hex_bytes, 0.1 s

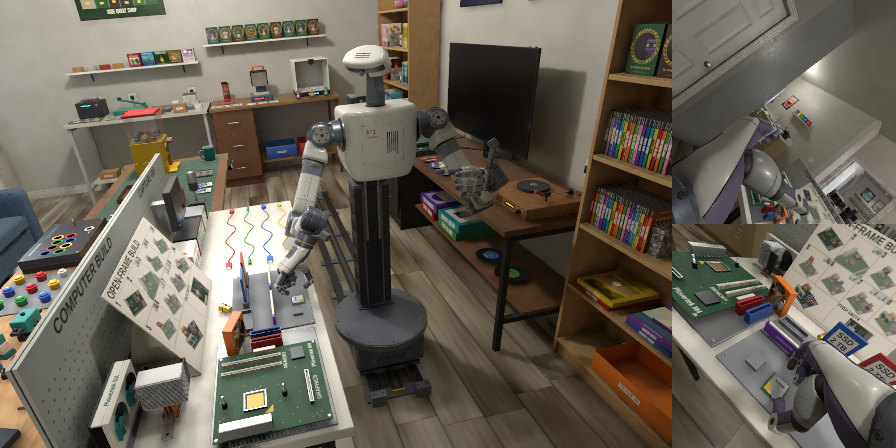R -169 713 1032, 10 98 -18, -87 0 -49, 29, tips 16 17 107, 16 77 108, 6 44 74, -10 40 66, -21 39 59. L 274 390 1068, -97 -17 -18, -21 19 96, 96, tips 15 12 123, 21 -106 124, 4 -106 125, -13 -107 122, -28 -104 102. Base. Camera 740, -3 43 90, 100 8 0

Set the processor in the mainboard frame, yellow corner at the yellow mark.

7F67FD81A7CA8188F6B31800800800800800800800800800800800800800800800800800800800800800000800800800800800800800800800800800800800800800800800800
